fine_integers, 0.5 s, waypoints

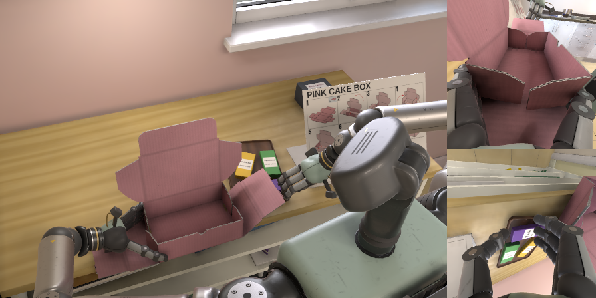R 468 -181 921, 35 38 -86, -4 92 39, 43, tips 0 -31 145, 23 29 146, 0 30 147, -23 29 146. L 536 225 892, -9 -96 -26, -100 9 0, 126, tips 0 94 133, 23 -87 141, 0 -84 143, -23 -83 144. Base. Camera -245 496 1920, 64 -39 -67, -49 -87 3
46824,-18053,92063,434,27216,5594,4285,0,-3100,14478,2303,2941,14636,0,2955,14656,-2303,2948,14634,53628,22506,89172,13214,-14433,10127,12610,0,9437,13271,2303,-8725,14085,0,-8441,14261,-2303,-8285,14374,0,0,0

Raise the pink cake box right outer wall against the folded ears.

47558,-12718,94263,62,26763,7439,4302,0,-3077,14471,2303,2914,14627,0,2937,14666,-2303,3001,14621,53653,22555,89055,13134,-14403,10172,12533,0,9060,13515,2303,-8441,14219,0,-8360,14321,-2303,-8011,14556,-3,-17,-1
